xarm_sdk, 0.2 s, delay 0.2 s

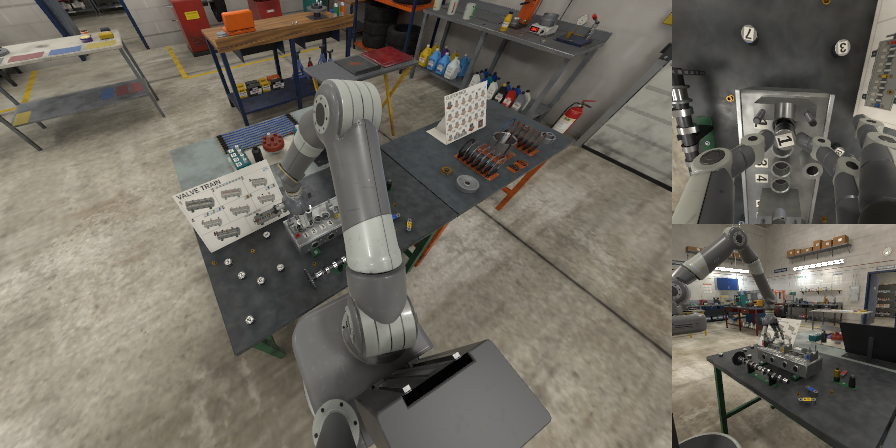R 589 10 166, 0 0 -100, 99 11 0, 26, tips 0 -25 175, 30 97 176, 0 25 178, -30 95 176. Base. Head -26 55. Camera 5 124 958, 52 -25 -82, -44 -90 0
arm.set_servo_cartesian([589.2, 9.5, 165.7, -180.0, -0.2, 96.1])
arm.set_gripper_position(148)
arm.move_thumb(0.0, -24.7, 175.4)
arm.move_index(30.3, 97.0, 176.0)
arm.move_middle(0.0, 25.0, 177.8)
arm.move_ring(-30.3, 94.9, 176.4)
base.move(0.0, 0.0, 0.0)
head.move(-26.3, 54.8)

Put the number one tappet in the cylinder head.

arm.set_servo_cartesian([588.2, 10.5, 160.0, -180.0, -0.2, 96.1])
arm.set_gripper_position(64)
arm.move_thumb(0.0, -16.1, 172.8)
arm.move_index(30.3, 96.9, 176.1)
arm.move_middle(0.0, 11.6, 174.0)
arm.move_ring(-30.3, 94.5, 176.6)
base.move(-0.1, 0.0, 0.0)
head.move(-26.2, 54.9)
